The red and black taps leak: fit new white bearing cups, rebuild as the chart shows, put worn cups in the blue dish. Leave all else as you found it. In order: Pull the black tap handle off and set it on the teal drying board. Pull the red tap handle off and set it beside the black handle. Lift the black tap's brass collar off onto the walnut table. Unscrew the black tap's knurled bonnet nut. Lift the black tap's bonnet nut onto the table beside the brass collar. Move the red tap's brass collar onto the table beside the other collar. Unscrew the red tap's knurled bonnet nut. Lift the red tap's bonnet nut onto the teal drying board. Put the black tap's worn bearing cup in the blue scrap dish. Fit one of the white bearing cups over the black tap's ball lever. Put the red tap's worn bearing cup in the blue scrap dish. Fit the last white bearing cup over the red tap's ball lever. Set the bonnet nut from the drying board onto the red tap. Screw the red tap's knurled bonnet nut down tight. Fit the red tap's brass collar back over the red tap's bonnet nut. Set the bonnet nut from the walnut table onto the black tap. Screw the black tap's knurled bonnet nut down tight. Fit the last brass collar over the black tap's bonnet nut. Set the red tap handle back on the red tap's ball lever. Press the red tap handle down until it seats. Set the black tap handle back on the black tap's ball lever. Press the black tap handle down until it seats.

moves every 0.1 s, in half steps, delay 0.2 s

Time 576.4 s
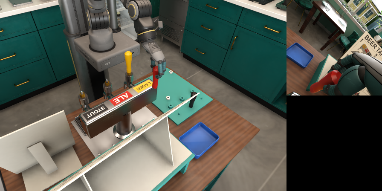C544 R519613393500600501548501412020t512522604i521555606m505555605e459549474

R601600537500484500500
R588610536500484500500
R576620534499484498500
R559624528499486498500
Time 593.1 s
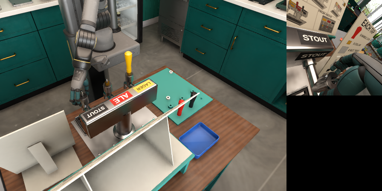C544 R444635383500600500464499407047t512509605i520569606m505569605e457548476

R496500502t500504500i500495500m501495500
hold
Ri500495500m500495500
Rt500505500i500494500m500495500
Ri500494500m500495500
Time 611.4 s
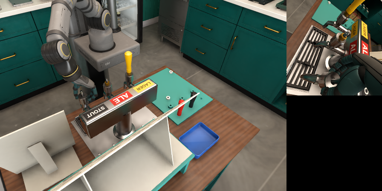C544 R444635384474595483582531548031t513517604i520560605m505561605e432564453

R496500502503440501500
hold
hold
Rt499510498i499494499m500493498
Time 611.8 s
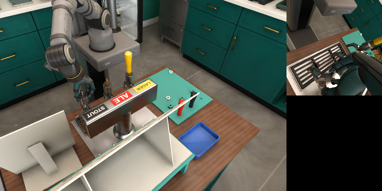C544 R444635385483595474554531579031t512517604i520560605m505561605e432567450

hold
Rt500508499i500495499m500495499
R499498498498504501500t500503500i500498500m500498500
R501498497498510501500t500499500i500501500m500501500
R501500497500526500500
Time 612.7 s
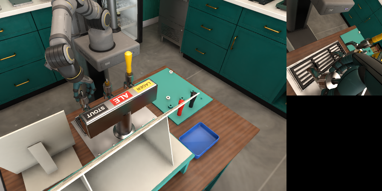C544 R444635384476595480573531561037t512514604i521563606m505564605e432566451

R503498492500644500500i500504500
R501498493500648500500t501499500
R500498494499648498500
R499498492499648498500
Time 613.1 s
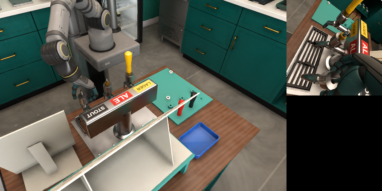C544 R444635384468595502594532492045t512510604i520568606m505568605e432561456

R497498493499648498500
R497500493499648498500
R494500496498650501500
R494498496498650501500
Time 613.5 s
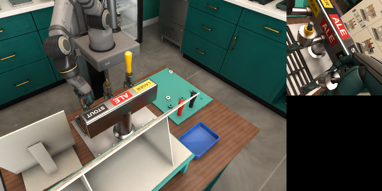C544 R444635384477595522567532433045t513510604i520568606m505568605e437555462

R495498498498650501500
R493498499497648499500
R493498499497648499500
R494498500498648501500
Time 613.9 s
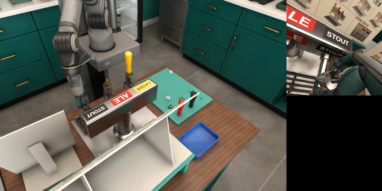C544 R444635384500595532496532405045t513510604i520568606m505568605e445551466

R494498502498650501500
R495498504499650503500
R495500504499650503500
R496498506501650502500
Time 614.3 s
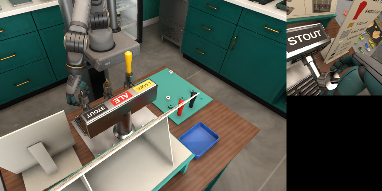C544 R444635384526595519423532445045t513510604i520568606m505568605e453552465

R498500505501650502500
R500500506501650502500e525538460
R503500507501650502500
R503500507501650502500
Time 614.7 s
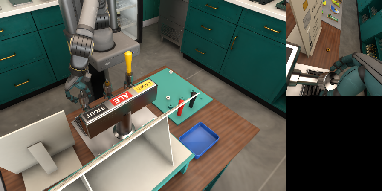C544 R443635384532595498406532509045t513510604i520568606m505568605e460557460

R503500507501642502500
R504500505501602502500
R503500501500558500500
hold
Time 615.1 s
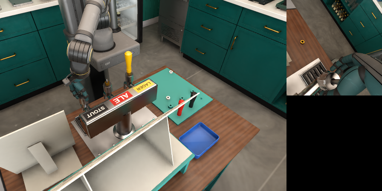C544 R443635385520595477438531572045t513510604i520568606m505568605e461563454

hold
hold
hold
Rt500503500i500497500m500497500
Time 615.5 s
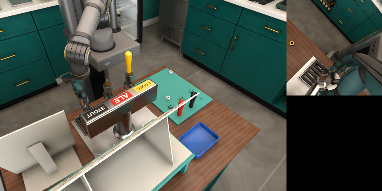C544 R444635384518595475446531578045t513510604i520568606m505568605e461564453

R500500500501496502500t500506500i500495500m500495500
R500500500501492502500i500495500m500495500
R500500500501486502500t500505500i500494500m500495500
R500500500500472500500t500499500i500494500m500495500
R497498499500454500500i500494500m500495500
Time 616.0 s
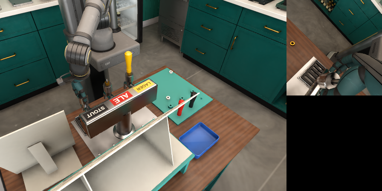C544 R444635384518595475443531576036t513515604i520563606m505563605e461564453

R497498497500420500500m501500500
R498498494500388500500t500508499m500498499
R499500492500366500500t500515498i499495498m500496498
R499500492500356500500t501519496i499492497m500493497
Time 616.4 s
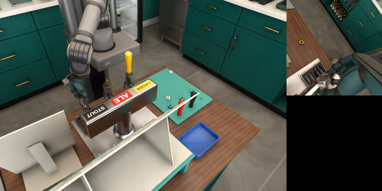C544 R443635384528595486415531543034t513514604i521560606m505561605e461561456

R499498492500354500500m500493498
R501498493500352500500t500512498i499493499m500494499
R503498492500352500500
R504498494500350500500
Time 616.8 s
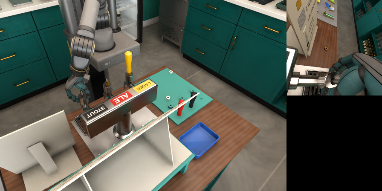C544 R443635384530595507407531479032t513516604i520560605m505560605e457555462

R505498496500350500500t500514497i499492498
R507498495498352501500t500515497i499491498m500493498
R506498498500352500500t500517497i499490498m500492498
R506498500500352500500m500492497
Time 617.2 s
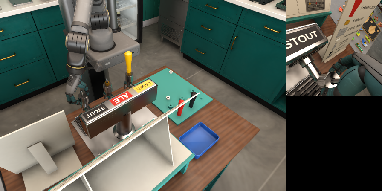C544 R444635384512595528460531414032t513516604i520560605m505560605e451552466

R507498501499352498500
R507500501499352498500m500491497
R506500504501352497500
R506500504502350499500
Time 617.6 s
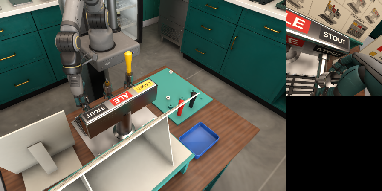C544 R444635384490595529526531408031t513516605i521560606m505561605e442552465

R505500507502350499500
R503500507501350497500
R501500508503352497500
R499500509504352498500
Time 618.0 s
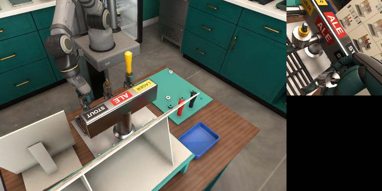C544 R445635384472595513584531456031t513516605i521560606m505561605e436556460

R497500508502352499500e478546457
R497500508500352500500
R494500507500352500500t501514497i499492498m500493498
R493500505501358502500t501515497i499491498m500492498
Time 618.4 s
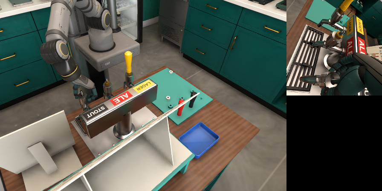C544 R445635384473595486587531540031t513516605i521560606m505561605e432563454

R494500502501396502500t501514497
R496500502501440502500t501512497i499492498m500493498
hold
Rt502514497m500492498
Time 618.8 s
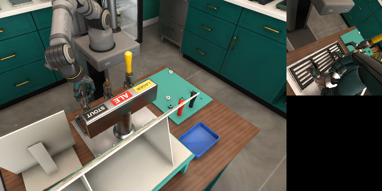C544 R444635385484595474553530579032t512516604i521560605m505561605e432567450

Rt502516497i498491498
Rt502517497
Rt502513498i499493499m500494499
R499500498500506500500t500504500i500498500m500498500
R499500498500512500500t500499500i501500500m500501500
R499500498500528500500t500498500i500501500m500501500
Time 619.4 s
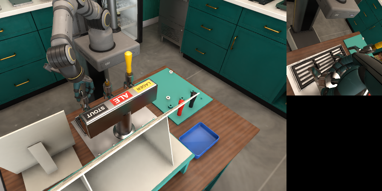C544 R444635385484595474551530580032t513516604i520560605m505561605e432567450

R501500497498548501500t500498500i500502500m500502500
R503500497498582501500t501498500i500502500m500502500
R504500494501614502500t500495500i500507500m500506500
R504498494500638500500t500497500m500506500
